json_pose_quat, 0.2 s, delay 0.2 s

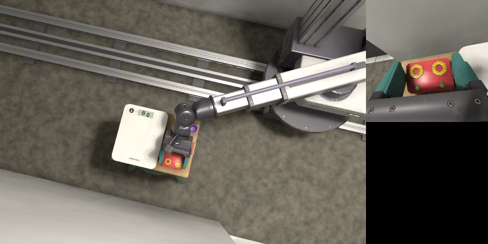R 480 -520 468, 85 -3 -52, -3 -100 0, 77. Base. Camera 524 -472 1665, -16 -4 -99, -22 97 0
{"arm": {"position": [0.480, -0.520, 0.468], "rotation": [0.008, 0.873, -0.014, 0.488], "gripper": 0.077}, "base": [0.000, 0.000, 0.000]}

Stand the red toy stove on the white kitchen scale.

{"arm": {"position": [0.456, -0.599, 0.476], "rotation": [0.064, 0.855, -0.110, 0.503], "gripper": 0.072}}
